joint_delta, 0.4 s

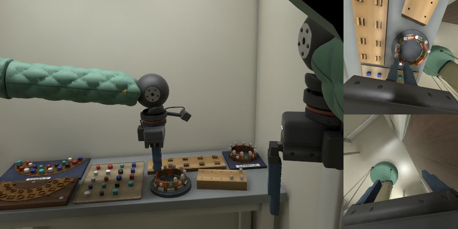R joints -26 26 15 141 33 -115 12, 354 -412 1018, 0 0 -100, 0 -100 0, 110. L joints 54 19 -86 86 -123 80 -7, 706 -70 877, 0 0 -100, -97 -23 0, 15. Torso joints 943. Base. Camera -13 -324 1256, 92 26 -30, 26 -96 -6

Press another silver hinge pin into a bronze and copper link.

R500500500499500501499500 L506439503460497515492500 B500500500
